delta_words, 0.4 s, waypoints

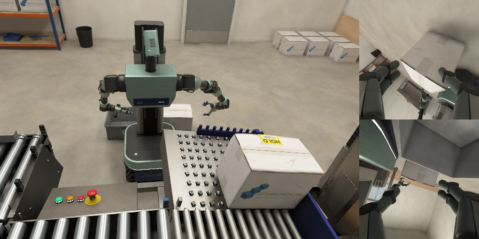R -352 1336 1771, 91 36 22, -35 36 86, 79, tips 0 -48 145, 12 47 147, -12 47 147. L 317 1325 1851, -66 62 42, -3 54 -84, 79, tips 0 48 146, 12 -48 146, -12 -48 147. Camera 1613, 4 62 79, 100 -7 0

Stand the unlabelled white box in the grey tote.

R right 89 down 10 away 40 tipaway 24 cw 11 tipleft 9 open 1t500500500i500500500m500500500 L left 13 down 9 away 11 tipnear 3 ccw 1 tipright 2 open 1t500500500i500500500m500500500
